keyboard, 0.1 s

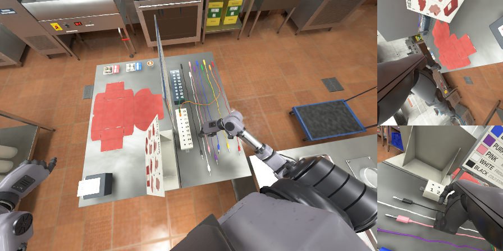R 108 770 225, -12 98 -14, -99 -12 4, 8, tips 15 30 108, 22 63 110, 5 43 74, -11 40 66, -27 38 60. L -573 490 19, -77 49 40, -59 -33 -74, 71, tips 15 12 123, 26 -104 124, 5 -44 74, -11 -40 66, -27 -37 59. Base. Head -34 69. Camera 843, 0 93 36, 100 0 0

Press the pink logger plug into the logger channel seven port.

R> d6 f7 s7 k4 e2 l2
